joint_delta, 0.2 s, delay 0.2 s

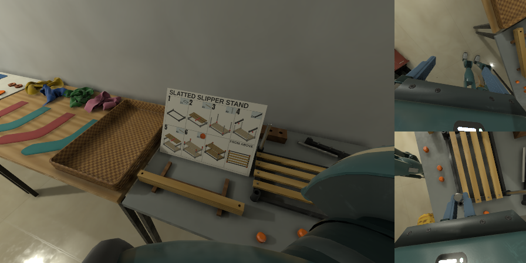R joints 47 133 -104 85 -19 66 54, 53 -631 1031, 34 33 -88, 69 -72 0, 15. L joints 117 68 -103 112 -76 98 -136, 399 318 1153, 0 0 -100, 0 -100 0, 110. Torso joints 482. Base. Camera 105 -36 1416, 67 -32 -67, -43 -90 0

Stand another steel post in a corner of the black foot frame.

R546506441461483527449492 B500500500
